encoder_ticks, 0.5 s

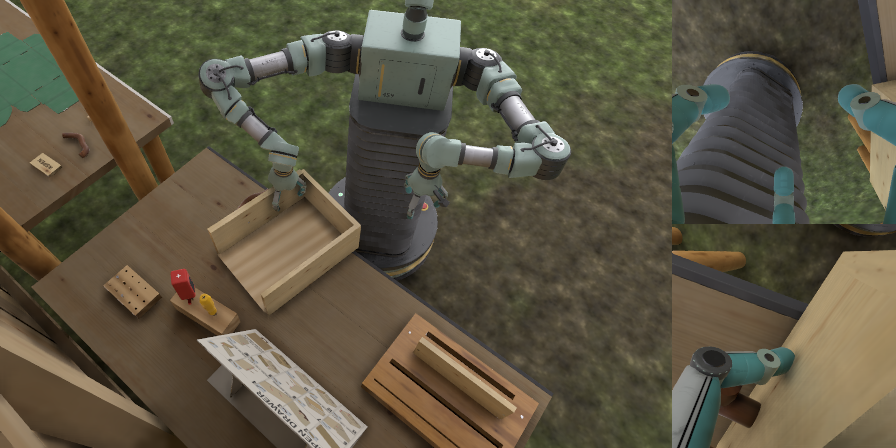R joints 99 62 -126 125 104 -87 40, 348 -341 834, -9 -10 -99, 65 75 -14, 58, tips 0 1 137, 46 31 147, -46 32 148. L joints 96 30 -92 122 -120 106 35, 398 91 963, 1 -1 -100, 92 -40 1, 90, tips 0 53 147, 46 -27 146, -46 -26 147. Torso joints 355. Base. Camera 1222 -48 2141, -51 -7 -86, -16 99 2
3176,2757,620,3475,3236,1063,2507,58,0,1,137,46,31,147,-46,32,148,3135,2389,997,3440,680,3252,2451,90,0,53,147,46,-27,146,-46,-26,147,355,0,0,2048

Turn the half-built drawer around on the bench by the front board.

3164,2591,639,3465,3272,1133,2887,59,0,26,110,43,9,146,-43,2,145,3135,2389,997,3441,680,3252,2451,90,0,53,147,45,-26,147,-45,-27,146,356,0,0,2048
